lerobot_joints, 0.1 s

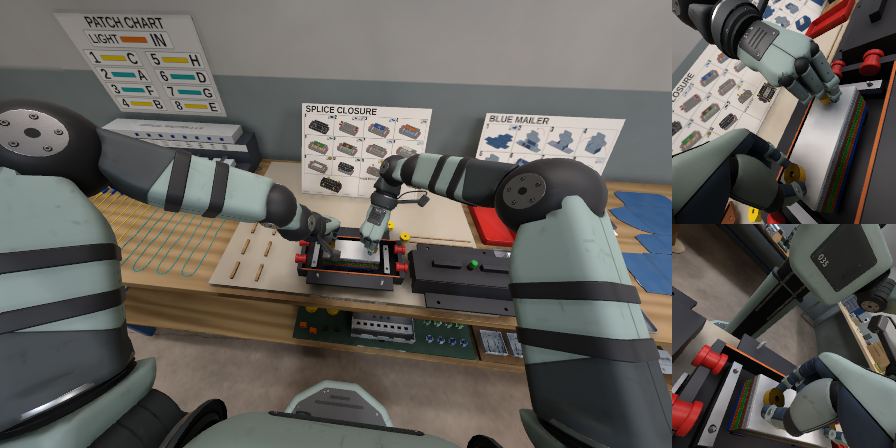R joints 120 1 28 70 -4 -82 -132, 481 -54 99, 0 0 -100, -91 41 0, 9, tips 14 25 104, 13 55 105, 6 37 53, -8 36 47. L joints 134 20 45 121 35 12 -19, 480 60 99, 0 -1 -100, -92 39 0, 10, tips 13 -24 104, 13 -55 106, 5 -38 53, -8 -36 47. Torso joints 672. Base. Head 6 49. Camera 134 9 583, 65 7 -76, 10 -99 0
{"right_j1.pos": 120.3, "right_j2.pos": 1.4, "right_j3.pos": 27.6, "right_j4.pos": 69.5, "right_j5.pos": -3.7, "right_j6.pos": -82.1, "right_j7.pos": -132.3, "right_grip.pos": 12, "right_thumb_x.pos": 13.7, "right_thumb_y.pos": 24.5, "right_thumb_z.pos": 104.4, "right_index_x.pos": 12.9, "right_index_y.pos": 55.4, "right_index_z.pos": 105.2, "right_middle_x.pos": 5.6, "right_middle_y.pos": 37.4, "right_middle_z.pos": 52.9, "right_ring_x.pos": -8.3, "right_ring_y.pos": 35.8, "right_ring_z.pos": 47.1, "left_j1.pos": 134.2, "left_j2.pos": 20.1, "left_j3.pos": 45.4, "left_j4.pos": 120.8, "left_j5.pos": 34.9, "left_j6.pos": 12.1, "left_j7.pos": -19.0, "left_grip.pos": 12, "left_thumb_x.pos": 12.8, "left_thumb_y.pos": -24.1, "left_thumb_z.pos": 104.4, "left_index_x.pos": 13.0, "left_index_y.pos": -55.0, "left_index_z.pos": 105.6, "left_middle_x.pos": 5.2, "left_middle_y.pos": -38.0, "left_middle_z.pos": 52.8, "left_ring_x.pos": -8.3, "left_ring_y.pos": -35.8, "left_ring_z.pos": 46.6, "t1.pos": 672.4, "forward.pos": 0.0, "left.pos": 0.0, "turn_left.pos": 0.0, "pan.pos": 5.9, "tilt.pos": 48.8}

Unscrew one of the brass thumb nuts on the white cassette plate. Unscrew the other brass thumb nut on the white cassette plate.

{"right_j1.pos": 119.4, "right_j2.pos": -6.6, "right_j3.pos": 21.0, "right_j4.pos": 63.5, "right_j5.pos": -11.8, "right_j6.pos": -91.1, "right_j7.pos": -142.9, "right_grip.pos": 0, "right_thumb_x.pos": 13.8, "right_thumb_y.pos": 35.3, "right_thumb_z.pos": 101.5, "right_index_x.pos": 14.6, "right_index_y.pos": 44.1, "right_index_z.pos": 102.2, "right_middle_x.pos": 5.6, "right_middle_y.pos": 37.4, "right_middle_z.pos": 52.8, "right_ring_x.pos": -8.3, "right_ring_y.pos": 35.8, "right_ring_z.pos": 47.0, "left_j1.pos": 135.0, "left_j2.pos": 10.6, "left_j3.pos": 48.7, "left_j4.pos": 120.4, "left_j5.pos": 48.7, "left_j6.pos": 12.8, "left_j7.pos": 9.3, "left_grip.pos": 0, "left_thumb_x.pos": 14.0, "left_thumb_y.pos": -35.4, "left_thumb_z.pos": 101.3, "left_index_x.pos": 14.1, "left_index_y.pos": -41.2, "left_index_z.pos": 101.4, "left_middle_x.pos": 5.2, "left_middle_y.pos": -38.0, "left_middle_z.pos": 52.7, "left_ring_x.pos": -8.3, "left_ring_y.pos": -36.0, "left_ring_z.pos": 46.4, "t1.pos": 672.5, "forward.pos": -0.2, "left.pos": -0.1, "turn_left.pos": 0.0, "pan.pos": 5.9, "tilt.pos": 48.8}
